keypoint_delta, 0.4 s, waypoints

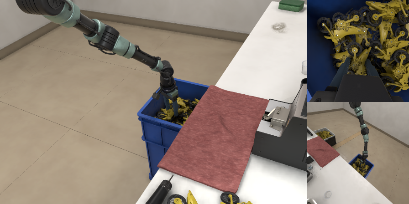R 4 900 1058, 6 100 5, 65 0 -76, 43. Camera 1314, -6 62 78, 100 9 0

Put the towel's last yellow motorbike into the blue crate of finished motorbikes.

R500500500488500514513500486
